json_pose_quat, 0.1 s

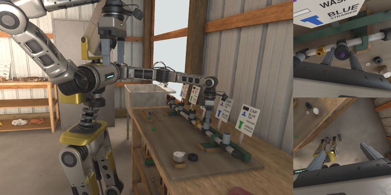R 255 -312 467, 0 0 -100, 0 -100 0, 110. L 610 172 137, 0 0 -100, -4 -100 0, 45. Base. Camera 482 -898 499, -19 95 -23, 98 21 2
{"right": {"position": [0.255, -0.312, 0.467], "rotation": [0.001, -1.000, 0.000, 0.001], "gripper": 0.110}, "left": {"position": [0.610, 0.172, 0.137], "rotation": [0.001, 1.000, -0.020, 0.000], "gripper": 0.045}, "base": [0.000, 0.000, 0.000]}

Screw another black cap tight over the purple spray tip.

{"right": {"position": [0.256, -0.312, 0.467]}, "left": {"position": [0.610, 0.172, 0.134], "rotation": [0.001, 0.971, -0.240, 0.000], "gripper": 0.037}}
